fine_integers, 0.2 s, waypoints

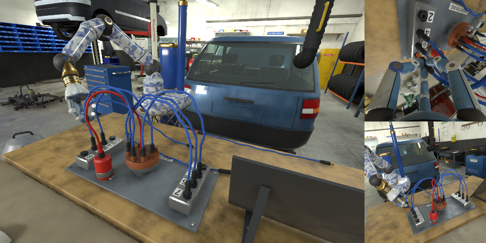R 599 41 167, 19 54 -82, 32 75 58, 8, tips 0 -11 144, 11 3 144, -12 4 144. Base. Camera 1000 639 432, -84 -37 -39, -42 91 3
59941,4105,16733,5639,28606,9153,768,0,-1091,14408,1145,342,14403,-1200,405,14411,0,0,0

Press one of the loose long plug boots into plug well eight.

59843,4166,16742,5620,28559,9106,0,0,-543,14142,-534,-158,13406,286,-123,13609,-83,-28,-3
